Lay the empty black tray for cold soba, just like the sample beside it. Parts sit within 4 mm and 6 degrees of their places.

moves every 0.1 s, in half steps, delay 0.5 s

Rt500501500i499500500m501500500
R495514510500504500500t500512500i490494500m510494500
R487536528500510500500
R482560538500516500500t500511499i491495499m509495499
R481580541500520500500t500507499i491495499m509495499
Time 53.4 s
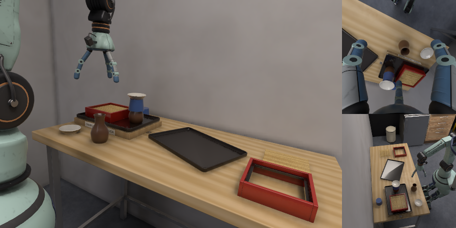C514 R432518444500600499419500559142t500418647i571541647m429541647e411430364

R483590537503520501500t500506500i490495500m510495500
R484594534503520501500t500505500i490494500m510494500
R487580528502518499500t500506500i489494500m511494500
R490562521500514500500t500507500i490494500m510494500
R493538512501510502500t500508500i490494500m510494500
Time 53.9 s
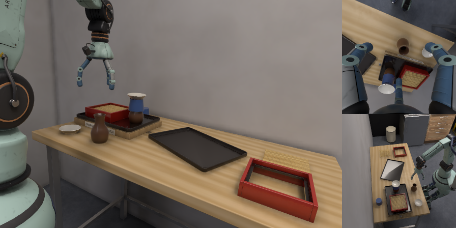C514 R429530451500600499426501567119t500432646i559534647m441534647e413432374

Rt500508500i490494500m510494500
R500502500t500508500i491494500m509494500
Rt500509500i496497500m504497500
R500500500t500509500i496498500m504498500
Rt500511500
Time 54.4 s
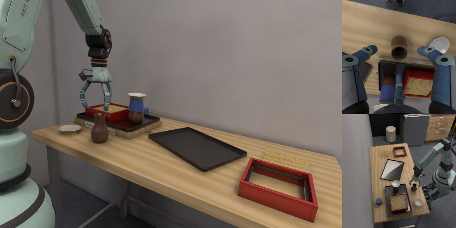C514 R426549458500600499437500577089t500442647i543525647m457525647e415436388

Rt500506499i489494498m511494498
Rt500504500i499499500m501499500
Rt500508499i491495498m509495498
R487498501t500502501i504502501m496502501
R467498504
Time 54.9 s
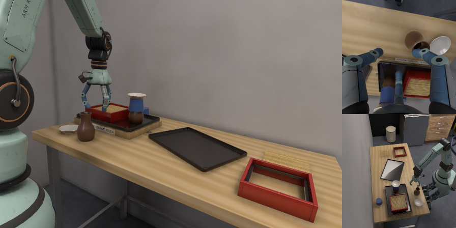C514 R426550458500600500437500578067t500456647i535520647m465520647e415436388

R450498508
R442500509t500499500
R446506509
R461514506
R479512504500500500500
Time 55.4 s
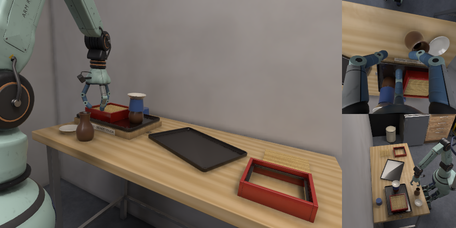C514 R422549459500600500437500578057t500462647i531518646m469518646e414436388

R492506503
hold
hold
hold
R497524499t500507500i494496500m506496500
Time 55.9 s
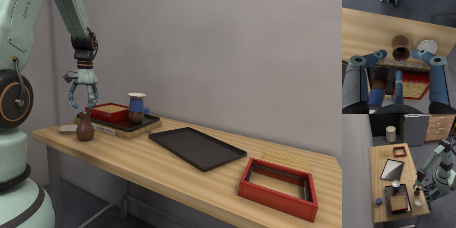C514 R411551461501600500437501578061t500461647i533519647m467519647e412437390

R494548499t500512500i489494500m511494500
R494556499t500512500i489494500m511494500
R497548499t500503499i496498499m504498499
R500528500t500504498i494496497m506497497
Rt500508496i490494494m510494494
Rt500514495i484491493m516491493
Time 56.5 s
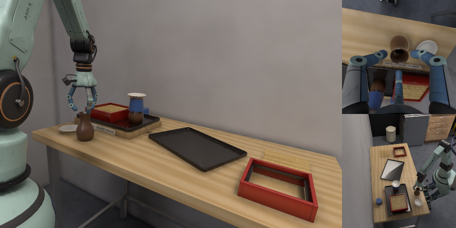C514 R410557461500600500437500578051t500467647i529517647m471517647e412438393

Rm513492495
hold
hold
hold
R517472496501506502500t500507498i493495497m508495497
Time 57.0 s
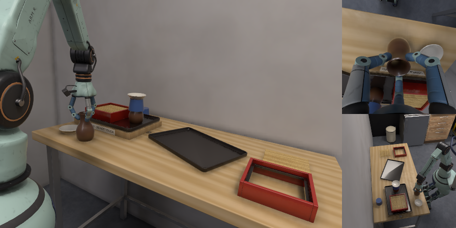C514 R410563461500600500437500578032t500474645i520512644m480512644e412440397

R536446493501514502500
R562436489500522500500
R581442486499526498500t500509497i491494496
R593452485500528500500t500510497i490493496m510493496
R599464484500530500500t500511496i488492495m512492494
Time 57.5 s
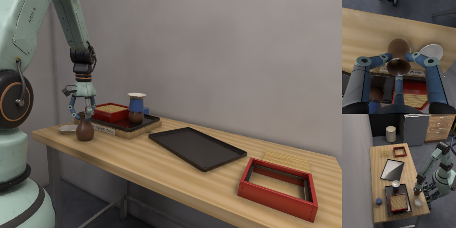C514 R411561460500600500438500579032t500475645i520512645m480512645e412439396

R603474483499530498500t500512496m513492494
R606480484499530498500i487492494
R606486484499528498500
R608490483499528498500
R608494483499530498500
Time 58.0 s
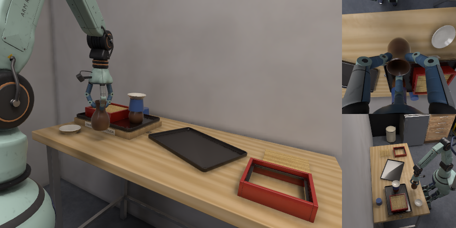C514 R433547457499600501459499591032t500475646i520512645m480512645e416436385

R608498483499530498500
R606502484499528498500
R608504483499528498500
R608506483499530498500
R606508484501530497500
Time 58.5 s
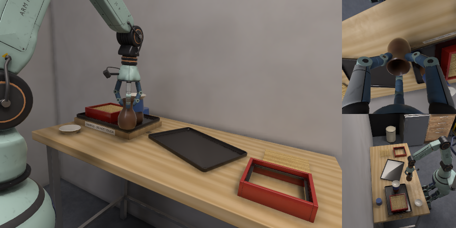C514 R462543452499600501486499599031t500475646i520512645m481512645e423437386

R606510484501530497500
R606512484499530498500
R606514484499528498500
R608518483499528498500
R605520482501530497500m512491494
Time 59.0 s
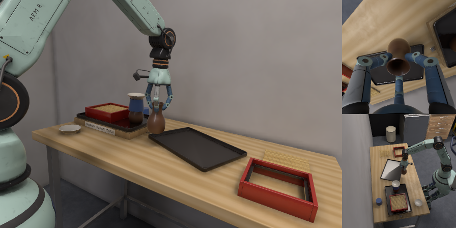C514 R491545447499600501513500599031t500475646i520511645m481512645e436443391

R605522482501530497500
R602526484501528497500
R598530487502528499500
R579530490502524499500
R556526490499516498500
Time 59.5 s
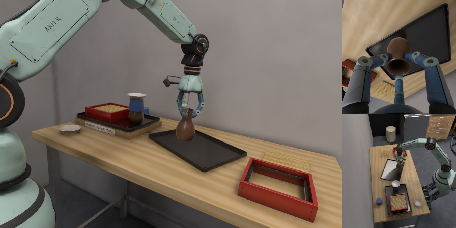C514 R520549442499600500540500592031t500475646i520511645m481512645e453455395

R528514496499508498500
hold
R500498500
hold
hold
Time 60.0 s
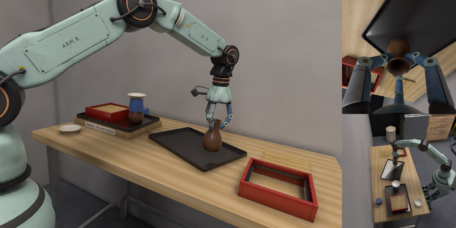C514 R543556438499600500560500580031t500475646i520511645m480512645e469472397

R500498500
hold
hold
R501512497
R498524494
R500524496
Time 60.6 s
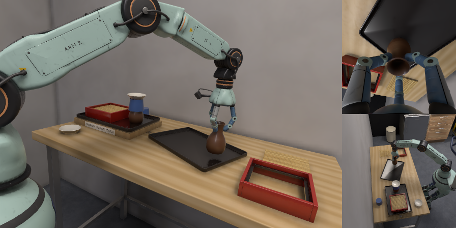C514 R544557438500600500560500580031t500475646i520511645m480512645e470473397

R499516498
R500508500
hold
hold
R499502498t500509496i491494496m509493496
Rt500503499i497498499m503498499
